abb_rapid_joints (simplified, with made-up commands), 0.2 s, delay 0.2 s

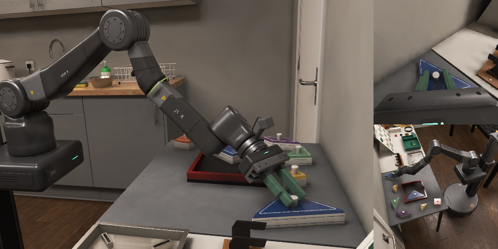R joints 11 72 61 -101 24 -60, 856 -235 54, 62 -53 -57, -65 -76 0, 34. Torso joints 482. Base. Camera 770 -895 387, -20 95 -25, 98 19 -5
MoveAbsJ [11.0,72.2,61.2,-100.6,24.4,-60.3], v10, fine, tool0;
g_MoveTo 34.0;
Set_torso [481.8];
Set_base [0.0,0.0,0.0];

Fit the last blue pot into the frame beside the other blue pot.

MoveAbsJ [11.0,72.3,61.0,-100.2,24.4,-60.7], v10, fine, tool0;
g_MoveTo 0.0;
Set_base [-0.1,0.0,0.0];
